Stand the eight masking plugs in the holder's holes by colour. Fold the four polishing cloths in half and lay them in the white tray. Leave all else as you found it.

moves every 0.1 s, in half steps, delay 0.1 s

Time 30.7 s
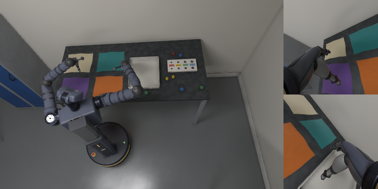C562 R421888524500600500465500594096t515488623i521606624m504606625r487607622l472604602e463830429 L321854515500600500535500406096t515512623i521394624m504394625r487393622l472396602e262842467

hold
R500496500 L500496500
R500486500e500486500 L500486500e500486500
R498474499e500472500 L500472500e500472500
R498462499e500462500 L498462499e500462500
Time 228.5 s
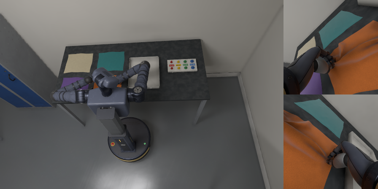C562 R401930512500600500502500600000t515538626i516553626m506543575r490540566l478539560e475854505 L346921513500600500498500400000t517457623i523444625m507448625r490457556l478458551e277865445

Rt501514495i502486495m500500498r500500498l501500498
Rt502521492i503479492m500500497r500500497
Rt503526490i504477490m500500497l501500497
Rm500500497r500500497
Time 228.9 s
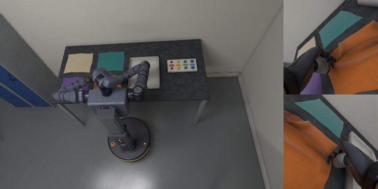C562 R402930512500600500502500600000t515538626i518551626m506543572r490540564l479539558e475854505 L346921513500600500498500400000t517457623i523444625m507448625r490457556l478458551e277865445

Rt502526490m500500497r500500497l501500497
Rm500500497r500500497
Rm500500497r500500497l500500498
R500498500m500500497r500500497l500500498 L500498500
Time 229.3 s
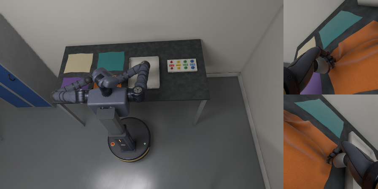C562 R401930512500600500502500600000t515538625i517552626m506543568r490540560l479539555e475854505 L346921513500600500498500400000t517457623i523444625m507448625r490457556l478458551e277865445

R500494500m500500497l500500498
R500490500m500500497r500501497l500501498 L500496500
R500488500m500500497 L500496500
R500486500m500501498l500501499 L500496500
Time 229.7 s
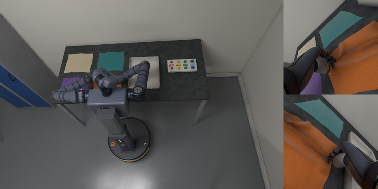C562 R401929512500600500501500600000t515538625i517552626m506544565r490541557l479540552e475853505 L346920513500600500498500400000t517457623i523444625m507448625r490457556l478458551e277865445

R500486500m500501498r500501499l500501499 L502496501
R500486500m500501499
R502484501r499501499l500501499 L500496500
R502482501r499501499e500484503
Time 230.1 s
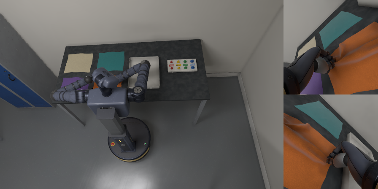C562 R401925512500600500501500600000t515538625i517552626m506545563r490542556l478541551e476851505 L346919513500600500498500400000t517457623i523444625m507448625r490457556l478458551e277865446

R502482501r499502499 L500496500
R499482502
R500480503r500501500 L501496498
R502480501
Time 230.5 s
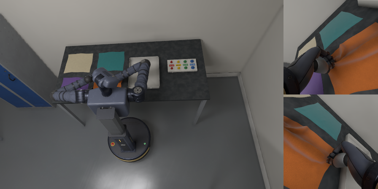C562 R401921512500600500501500600000t515538625i517552626m506545563r490543556l478542551e476848506 L346919513500600500498500400000t517457623i523444625m507448625r490457556l478458551e277864446

R502482501 L500496500
R502486501
R500492500
hold
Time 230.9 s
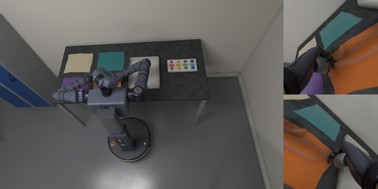C562 R402918512500600500502500600000t515538625i517552626m506545563r490543556l478542551e477847506 L346918513500600500498500400000t517457623i523444625m507448625r490457556l478458551e276864446

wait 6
R500498500
hold
hold
hold
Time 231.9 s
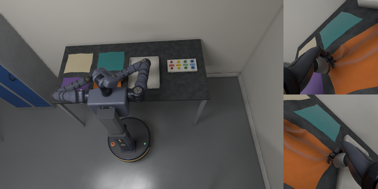C562 R402918512500600500502500600000t515538625i517552626m506545563r490543556l478542551e477847506 L346918513500600500498500400000t517457623i523444625m507448625r490457556l478458551e276864446

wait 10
R500494500 L502494501
R500488503 L500488503
R500482503 L500480503
R500478503 L500476503
R501476506e503478503 L501476506
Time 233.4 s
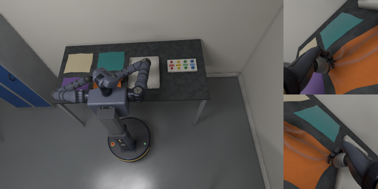C562 R402915513500600500501500600000t515538625i517552626m506545563r490543556l478542551e477845506 L346915514500600500498500400000t517457623i523444625m507448625r490457556l478458551e276863446

R502476507 L501476506
R502476507 L501476506
R502476507 L502476507
R502474507 L502476507
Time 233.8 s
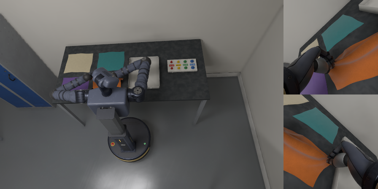C562 R402910514500600500501500600000t515538625i517552626m506545563r490543556l478542551e478841506 L346910515500600500498500400000t517457623i523444625m507448625r490457556l478458551e276862448

R502476507 L502476507
R504476508 L504476508e500490513
R504476508 L505476509
R504476508 L502476510
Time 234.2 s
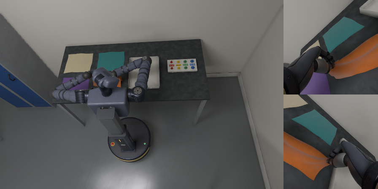C562 R402905516500600500502500600000t515538625i517552626m506545563r490543556l478542551e480838506 L347905517500600500498500400000t517457623i523444625m507448625r490457556l478458551e277860451

R502478510 L504476508
R502476510 L505476509
R504476511 L505476509
R507476511e507478498 L504476511e502500510
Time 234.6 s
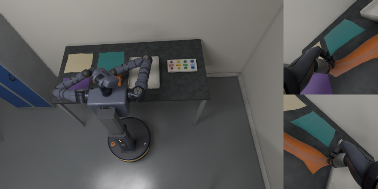C562 R403899518500600500502500600000t515538625i517552626m506545563r490543556l478542551e482835506 L348899519500600500498500400000t517457623i523444625m507448625r490457556l478458551e278860453

R507478511 L505478512e506500515
R508478512 L508478512
R510478513 L510478513
R510476516 L510476516
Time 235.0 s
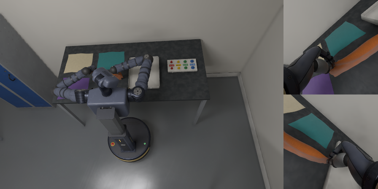C562 R405895521500600500502500600000t515538625i517552626m506545563r490543556l478542551e484831505 L349895521500600500498500400000t517457623i523444625m507448625r490457556l478458551e279861457

R510476516 L512476517
R512476517 L512476517
R513478519 L514478517
R516478518 L514478517
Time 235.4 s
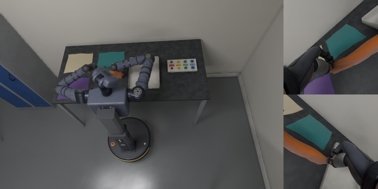C562 R407889525500600500501500600000t515538625i517552626m506545563r490543556l478542551e487828504 L352889526500600500498500400000t517457623i523444625m507448625r490457556l478458551e283861463

R516478518 L516478518
R516478521 L516478521
R515478520 L516478521
R513482516 L513482516
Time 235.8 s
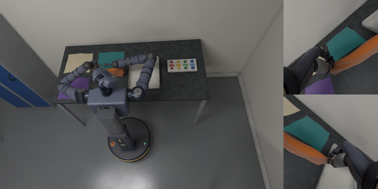C562 R410885529500600500502500600000t515538625i517552626m506545563r490543556l478542551e491826503 L355885530500600500498500400000t517457623i523444625m507448625r490457556l478458551e287862470

R510488510 L508488509
L503494505
L502498501
hold
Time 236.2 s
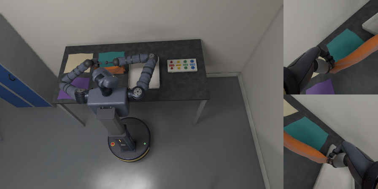C562 R412883531500600500502500600000t515538625i517552626m506545563r490543556l478542551e493825502 L356883532500600500498500400000t517457623i523444625m507448625r490457556l478458551e288862472

R500500500
hold
hold
hold
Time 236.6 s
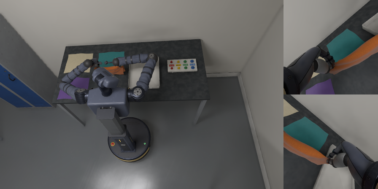C562 R412883531500600500502500600000t515538625i517552626m506545563r490543556l478542551e492825502 L356883532500600500498500400000t517457623i523444625m507448625r490457556l478458551e288862472

hold
hold
hold
hold
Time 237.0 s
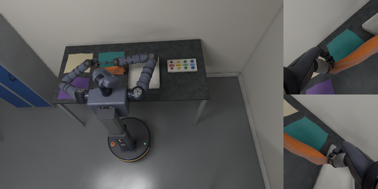C562 R412883531500600500502500600000t515538625i517552626m506545563r490543556l478542551e492825502 L356883532500600500498500400000t517457623i523444625m507448625r490457556l478458551e288862472

hold
hold
hold
hold
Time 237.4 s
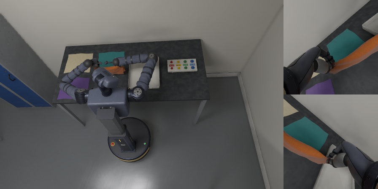C562 R412883531500600500502500600000t515538625i517552626m506545563r490543556l478542551e492825502 L356883532500600500498500400000t517457623i523444625m507448625r490457556l478458551e288862472

hold
hold
hold
hold
R511498506e509490495 L511498506
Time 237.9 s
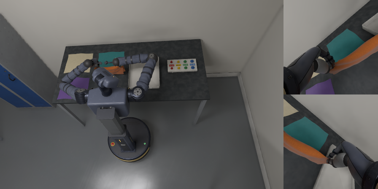C562 R412883531500600500501500600000t515538625i517552626m506545563r490543556l478542551e492825502 L356883532500600500498500400000t517457623i523444625m507448625r490457556l478458551e288862472

R523498513 L523498513
R535498521 L533498520
R542498524 L541498523
R544498526 L544498526
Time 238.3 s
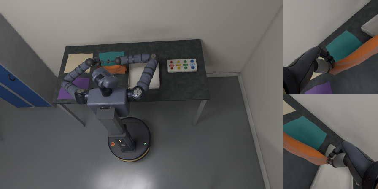C562 R419882535500600500502500600000t515538625i517552626m506545563r490543556l478542551e499825499 L363882536500600500498500400000t517457623i523444625m507448625r490457556l478458551e294863478

R544498526 L544500526
R542498524 L541498526
R542500524 L541498526
R542500524 L542498524
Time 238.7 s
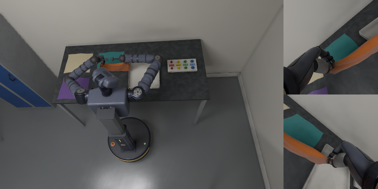C562 R428882541500600500501500600000t515538625i517552626m506545563r490543556l478542551e506826495 L372882542500600500498500400000t517457623i523444625m507448625r490457556l478458551e303865486

R542500524e528498482 L542500524
R541498523e525494482 L541500523
R541498523 L541498523
R541498523 L539498522
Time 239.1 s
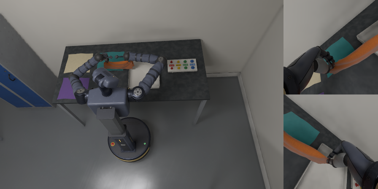C562 R438882547500600500502500600000t515538625i517552626m506545563r490543556l478542551e512825491 L382882548499600500498500400000t517457623i523444625m507448625r490457556l478458551e312865492

R541500523 L539500522e535492521
R541500523 L541500523e535490521
R541500523 L539498522
R539500522 L539500522
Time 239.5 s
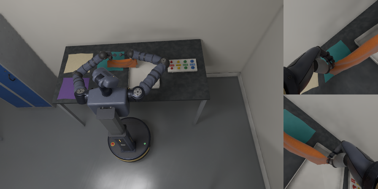C562 R446882551500600500501500600000t515538625i517552626m506545563r490543556l478542551e517826488 L390882552499600500498500400000t517457623i523444625m507448625r490457556l478458551e320863497

R537498521 L539500522
R539498519 L539500519
R539500519 L539498519
R539500519 L539498519
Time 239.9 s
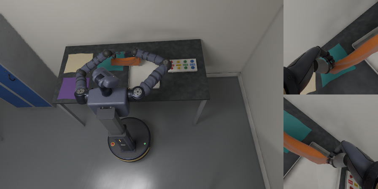C562 R454882556500600500502500600000t515538625i517552626m506545563r490543556l478542551e521827484 L398882557499600500498500400000t517457623i523444625m507448625r490457556l478458551e329862500

R537500521 L539500519
R539500519 L536500519
R537500518e509494489 L536500519
R537500518 L537500518
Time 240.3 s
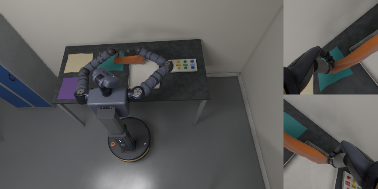C562 R463882560500600500501500600000t515538625i517552626m506545563r490543556l478542551e523827482 L407882561499600500498500400000t517457623i523444625m507448625r490457556l478458551e337861503

R537498518 L537500518
R536500519 L537500518
R536500519 L536502516
R537502518 L536500516e533486504
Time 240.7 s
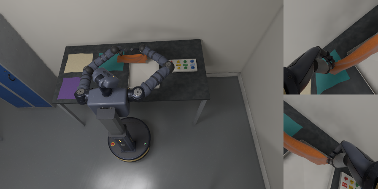C562 R472882565500600500501500600000t515538625i517552626m506545563r490543556l478542551e525828480 L416882565499600499498499400000t517457623i523444625m507448625r490457556l478458551e346859504

R536502516 L534500518e533484504
R536502516 L536500516
R536502516 L534504515
R536500516 L536502516
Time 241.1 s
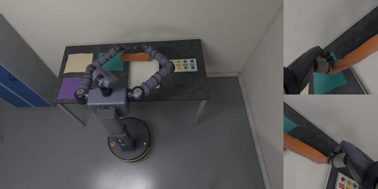C562 R479882568500600500501500600000t515538625i517552626m506545563r490543556l478542551e526829478 L423883569499600500498500400000t517457623i523444625m507448625r490457556l478458551e354856505

R534502515 L536502516e532476503
R534502515 L534500515e532468505
R534502515 L531500515e529468503
R534502515 L533502514e533470501
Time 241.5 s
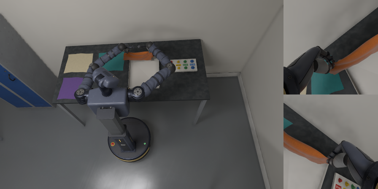C562 R487883572500600500502500600000t515538625i517552626m506545563r490543556l478542551e527829478 L431883573499600500498500400000t517457623i523444625m507448625r490457556l478458551e362850506

R534502515 L534502515e537468499
R533502514 L534502515e537468496
R531502513 L531502513e539472496
R525502510 L524502509e529476496
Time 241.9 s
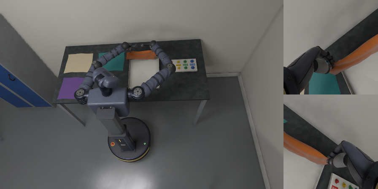C562 R494884575500600500502500600000t515538625i517552626m506545563r490543556l478542551e527830477 L438884576499600500498500400000t517457623i523444625m507448625r490457556l478458551e370843505

R515500507 L518500507
R507500504
hold
hold
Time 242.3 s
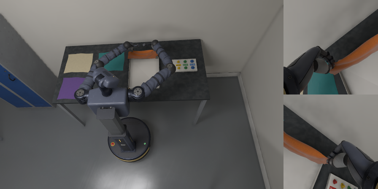C562 R496884576500600500501500600000t515538625i517552626m506545563r490543556l478542551e527830477 L440884577499600500498500400000t517457623i523444625m507448625r490457556l478458551e373841505

hold
hold
L500500500
R500498500
hold
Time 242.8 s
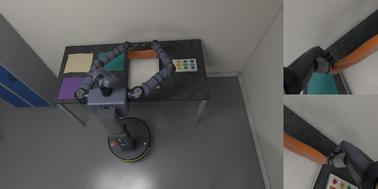C562 R496884576500600500502500600000t515538625i517552626m506545563r490543556l478542551e527830477 L440884577500600500498500400000t517457623i523444625m507448625r490457556l478458551e373841505

hold
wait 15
R503502500 L502504501
R507506501 L506508502e505494497
R509512502 L509514502e508492496
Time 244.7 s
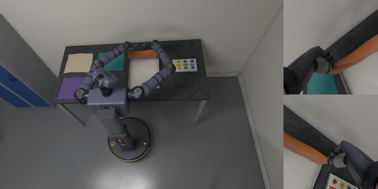C562 R497884576500600500501500600000t515538625i517552626m506545563r490543556l478542551e527831477 L440885577500600500498500400000t517457623i523444625m507448625r490457556l478458551e374841505

R512516502 L509516502e511498496
R510516500 L509518502e511504493
R507516501 L507518501
R506516499 L506518499
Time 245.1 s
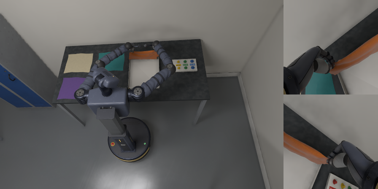C562 R499888576500600500502500600000t515538625i517552626m506545563r490543556l478542551e528832477 L442889577500600500498500400000t517457623i523444625m507448625r490457556l478458551e377841504

R504516501 L504516501
R503516500 L504516501
R500516497 L503518500
R501516493 L501518498
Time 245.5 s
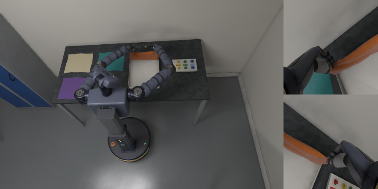C562 R500892576500600500502500600000t515538625i517552626m506545563r490543556l478542551e528834477 L443893578500600500498500400000t517457623i523444625m507448625r490457556l478458551e379843503

R501516493 L501516496
R499516492 L499516494
R498516490 L498518493
R499516489 L499518492
